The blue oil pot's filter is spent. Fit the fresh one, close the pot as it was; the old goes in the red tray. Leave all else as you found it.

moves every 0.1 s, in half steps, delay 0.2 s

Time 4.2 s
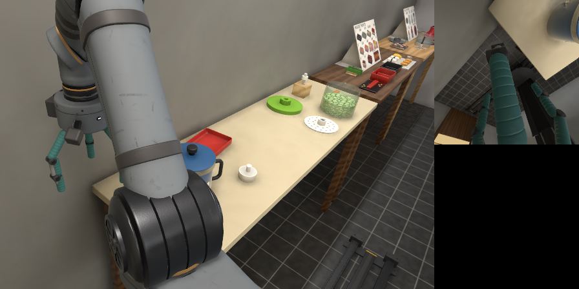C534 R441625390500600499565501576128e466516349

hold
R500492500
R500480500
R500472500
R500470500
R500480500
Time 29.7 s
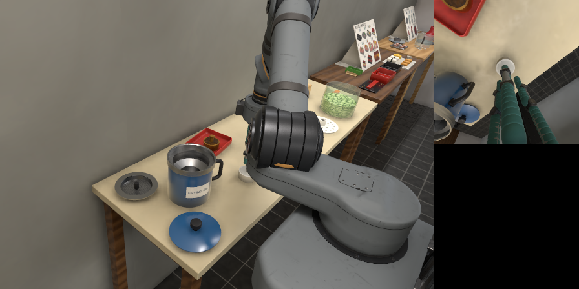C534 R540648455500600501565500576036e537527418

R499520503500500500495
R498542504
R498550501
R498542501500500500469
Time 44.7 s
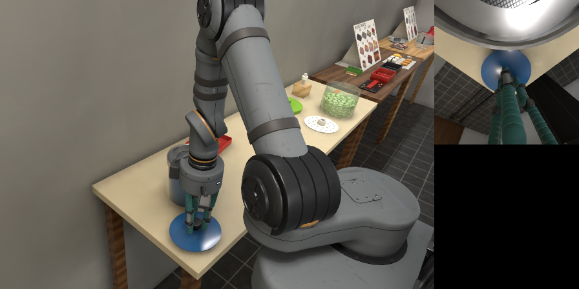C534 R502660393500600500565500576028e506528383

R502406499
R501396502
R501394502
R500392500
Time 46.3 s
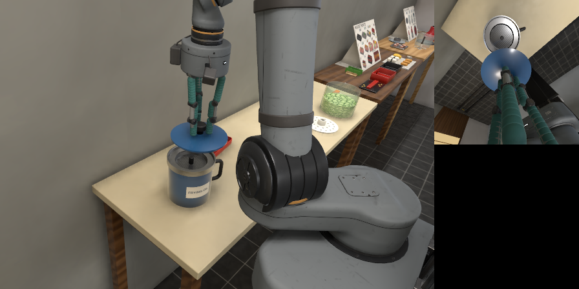C534 R498601413501600499565500576028e519503361

R488572569e479546572
R490560552
R495544531
R497522515
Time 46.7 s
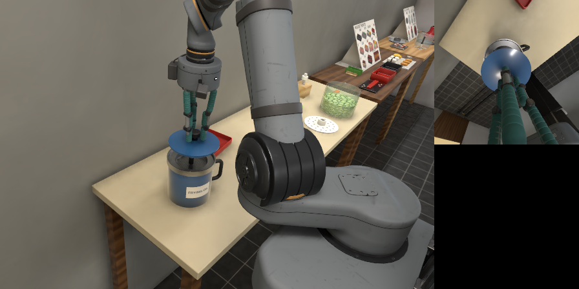C534 R495616428501600499565501576028e513511379

R500508504
R500500500
hold
hold
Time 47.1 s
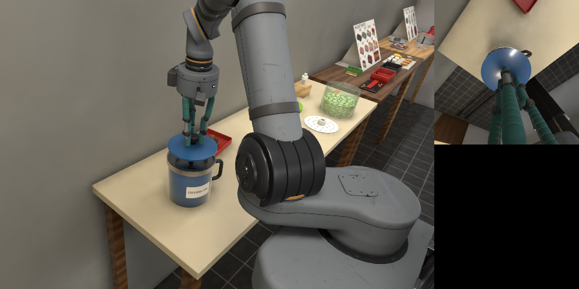C534 R494620431500600500565500576028e512515384

R500514500
R499528498
R499534498
R500530500
R503526501
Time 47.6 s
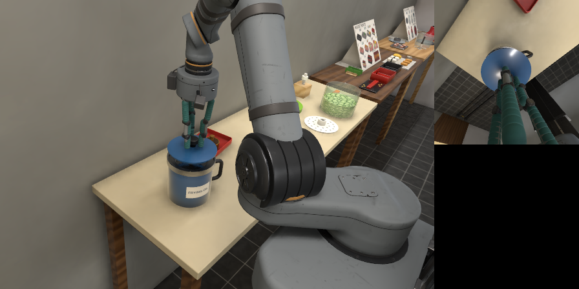C534 R494623431500600500565500576028e512516385

R500520500
R500510500
hold
hold
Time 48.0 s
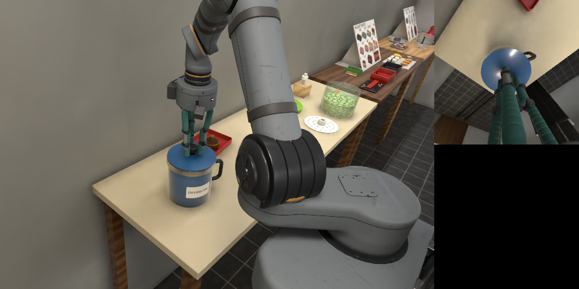C534 R494629431500600500565500576028e511518387

R500502500500500500522
R500500500
R500498500
R500492500500500500540
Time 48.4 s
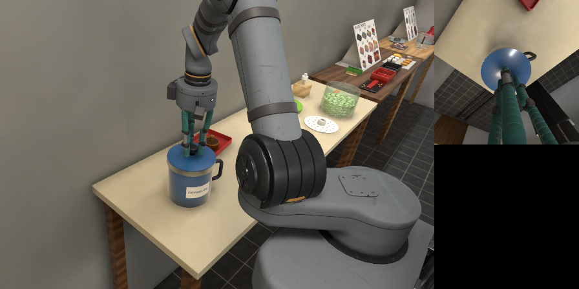C534 R494629431500600500565500576031e511518387

R500478500500500500540
R501458497500500500540
R505432493
R513412483
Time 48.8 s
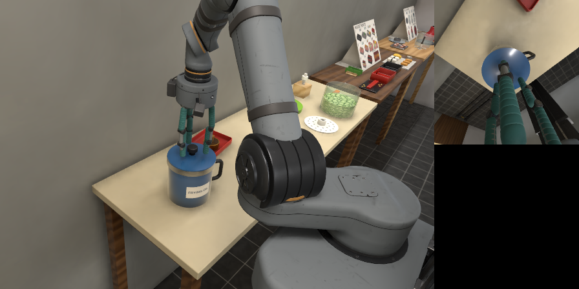C534 R494626431500600500565500576063e511517386

R529414465
R540428449
R539454450
R530474460
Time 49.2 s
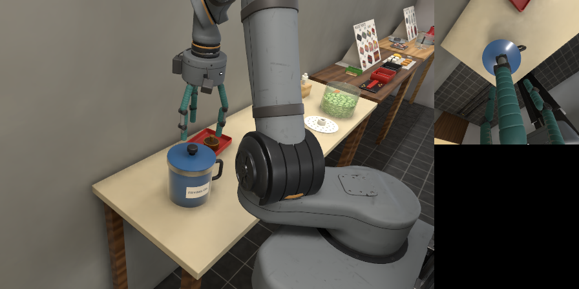C534 R499609426500600501565500576090e516509377

R515490478
R505498493
hold
hold
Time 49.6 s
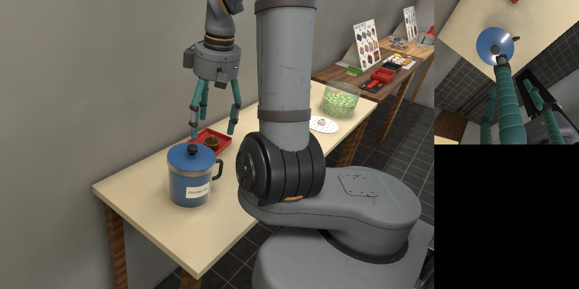C534 R504603419500600501565500576090e520505367

hold
hold
hold
hold
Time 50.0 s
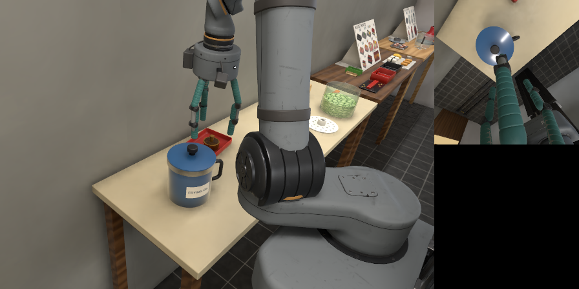C534 R504603419500600500565500576090e520505368

hold
hold
hold
hold
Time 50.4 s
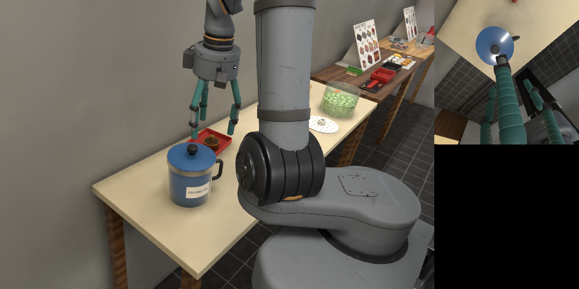C534 R504603419500600500565500576090e520505368

hold
hold
hold
hold
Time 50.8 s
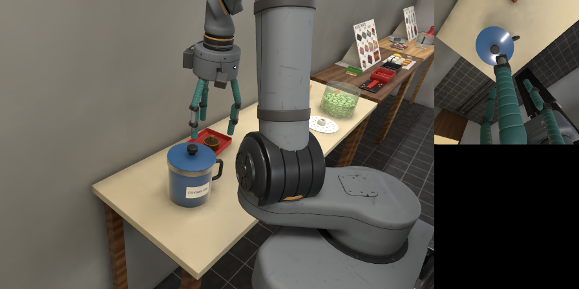C534 R504603419500600500565500576090e520505368

done
